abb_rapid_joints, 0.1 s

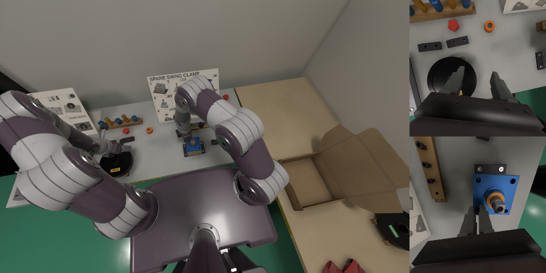R joints -29 49 31 82 -1 18 -71, 414 9 91, 1 0 -100, -98 -18 -1, 12. L joints 35 28 39 104 101 19 25, 397 338 165, 36 -14 -92, -35 -94 0, 60. Torso joints 898. Base. Camera 5 -11 894, 45 -9 -89, -20 -98 0
T_ROB_R: MoveAbsJ [-29.3,48.6,31.1,81.5,-0.6,17.9,-70.7], vmax, fine, tool0;
T_ROB_R: g_MoveTo 11.6;
T_ROB_L: MoveAbsJ [34.9,27.8,38.5,104.4,101.0,18.8,25.1], vmax, fine, tool0;
T_ROB_L: g_MoveTo 60.0;
Set_torso [898.1];
Set_base [0.0,0.0,0.0];

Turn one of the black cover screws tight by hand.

T_ROB_R: MoveAbsJ [-29.4,48.6,31.5,81.4,-1.0,17.7,-40.3], vmax, fine, tool0;
T_ROB_R: g_MoveTo 0.0;
T_ROB_L: MoveAbsJ [34.9,27.8,38.4,104.4,100.9,18.8,25.2], vmax, fine, tool0;
Set_base [0.0,-0.2,0.0];
